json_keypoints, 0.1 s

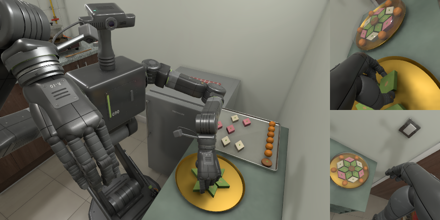R 424 -322 398, 0 0 -100, 100 0 0, 96, tips 15 -12 123, 21 106 124, 4 106 125, -13 107 122, -28 104 102. L 490 2 28, 1 0 -100, -67 75 0, 19, tips 15 -24 124, 15 -71 125, 6 -45 67, -10 -41 59, -21 -41 54. Base. Camera 669 -420 655, -53 63 -57, 76 66 2
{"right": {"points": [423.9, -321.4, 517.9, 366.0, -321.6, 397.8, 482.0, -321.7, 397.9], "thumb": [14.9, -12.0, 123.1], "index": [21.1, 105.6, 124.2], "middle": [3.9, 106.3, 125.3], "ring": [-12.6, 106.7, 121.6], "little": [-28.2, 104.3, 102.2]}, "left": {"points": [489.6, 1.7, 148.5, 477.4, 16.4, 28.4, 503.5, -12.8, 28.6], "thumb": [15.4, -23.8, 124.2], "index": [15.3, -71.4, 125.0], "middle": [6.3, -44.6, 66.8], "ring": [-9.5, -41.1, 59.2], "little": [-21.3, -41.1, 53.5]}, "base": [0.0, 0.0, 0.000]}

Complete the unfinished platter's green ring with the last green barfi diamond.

{"right": {"points": [423.8, -321.1, 518.0, 365.8, -321.5, 398.0, 481.8, -321.6, 398.0]}, "left": {"points": [490.3, 1.6, 141.9, 477.7, 15.3, 21.9, 502.9, -12.7, 22.0], "middle": [6.3, -44.6, 66.7], "ring": [-9.7, -40.8, 59.8], "little": [-21.0, -40.3, 54.0]}}
